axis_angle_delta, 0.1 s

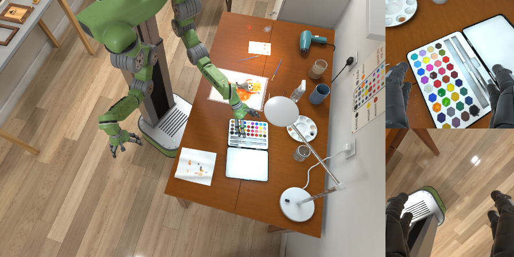R 190 -458 139, 10 -4 -99, -42 -91 -1, 126, tips 18 -74 147, 18 74 147, -18 74 147, -18 -74 147. L 611 60 91, 61 1 -79, 4 -100 2, 126, tips 18 75 146, 18 -74 147, -18 -74 147, -18 74 147. Base. Camera 769 -569 1352, -28 31 -91, 78 63 -3

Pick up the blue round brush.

right position: 0.0 0.0 0.0
left position: 0.0 1.7 0.4; rotation: 0.71 0.27 -0.66 4.6; gripper: 11.6; thumb: 0.0 -1.3 0.1; index: 0.0 0.8 0.0; middle: 0.0 0.9 0.0; ring: 0.0 -0.8 0.0
